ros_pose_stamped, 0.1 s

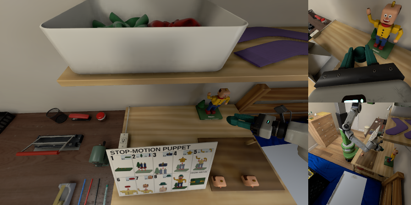R 877 -78 212, 37 76 -54, 90 -44 -1, 34. Base. Head 20 53. Camera 512 220 668, 57 21 -80, 34 -94 0
pose: {position: {x: 0.8774, y: -0.0783, z: 0.2122}, orientation: {x: -0.743, y: -0.464, z: -0.407, w: 0.258}}
gripper: {position: 0.0340}
base: {forward: 0.0000, left: 0.0000, turn_left: 0.000}
head: {pan: 0.346, tilt: 0.922}

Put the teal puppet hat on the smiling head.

pose: {position: {x: 0.9091, y: -0.0688, z: 0.2418}, orientation: {x: -0.779, y: -0.401, z: -0.427, w: 0.224}}
gripper: {position: 0.0235}
head: {pan: 0.344, tilt: 0.921}
